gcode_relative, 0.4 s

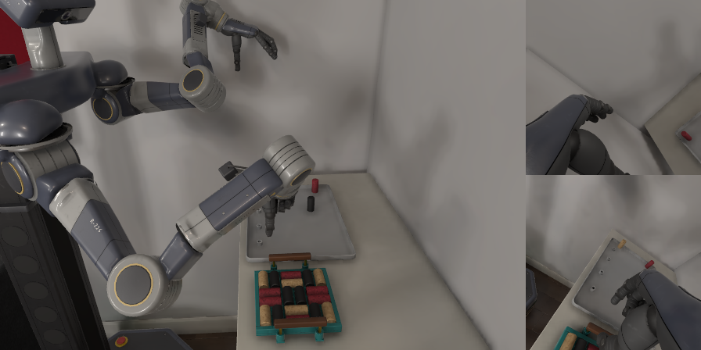R 497 -164 1022, -8 4 -100, 3 100 4, 28, tips 14 17 124, 15 77 126, 6 44 74, -10 40 66, -21 39 60. L 490 304 1287, 31 8 -95, -95 12 -30, 96, tips 15 12 123, 21 -106 124, 4 -106 125, -13 -107 122, -28 -104 102. Base. Camera 464 -827 1471, 3 89 -45, 100 -5 -2

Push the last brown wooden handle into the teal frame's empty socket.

T1 G91 G1 X-50.7 Y-87.7 Z-0.7 A0.0 B0.0 C0.0 S28.1
T2 G91 G1 X-0.5 Y-1.1 Z0.4
